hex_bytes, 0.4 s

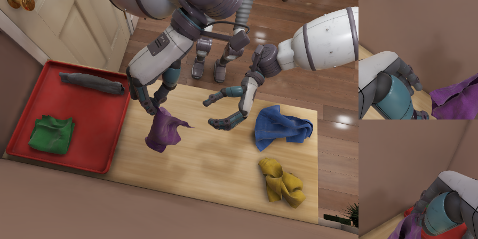R -39 429 168, -2 94 -33, -93 -14 -34, 0, tips 19 61 149, 31 70 156, 5 63 154. L 125 611 213, -92 32 -21, -23 -1 97, 44, tips 21 -25 153, 30 -90 155, 6 -90 154. Base. Camera 765, 3 96 29, 100 -3 0

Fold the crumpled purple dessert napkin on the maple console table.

800800800800800800FFF80080080080080080080080080084476288A6FB875843AC08057DC800801814801800800800800800800
